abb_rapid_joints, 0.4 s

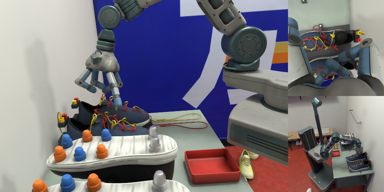R joints 5 -50 29 91 -12 46 58, 526 371 178, 6 27 -96, 100 -5 5, 88, tips 0 -125 137, 20 0 125, 0 -17 107, -21 0 125. Torso joints 572. Base. Camera -122 708 433, 72 -60 -34, -66 -75 -7
MoveAbsJ [4.8,-50.5,28.5,90.7,-12.1,46.0,58.0], vmax, fine, tool0;
g_MoveTo 88.3;
Set_thumb [0.0,-124.7,136.9];
Set_index [20.4,0.0,124.9];
Set_middle [0.0,-17.4,107.2];
Set_ring [-20.9,0.0,124.7];
Set_torso [572.1];
Set_base [0.0,0.0,0.0];

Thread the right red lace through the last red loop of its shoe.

g_MoveTo 82.1;
Set_thumb [0.0,-126.1,135.4];
Set_index [20.5,0.0,124.8];
Set_middle [0.0,-23.9,97.9];
Set_ring [-21.5,0.0,125.2];
